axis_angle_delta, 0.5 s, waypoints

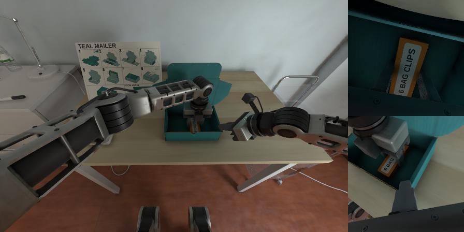R 411 -191 826, 50 43 -75, 65 -76 0, 0. L 475 -96 759, 0 0 -100, 1 -100 0, 44. Base. Head 0 48. Camera 118 0 1216, 67 0 -74, 0 -100 0

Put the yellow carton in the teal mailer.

right position: 0.0 -0.1 -0.9; rotation: -0.42 0.86 -0.27 1.3; gripper: 0.0
left position: 0.1 0.0 0.5; rotation: 0.35 0.93 0.08 0.1; gripper: 5.8
base: 0.0 0.0 0.0
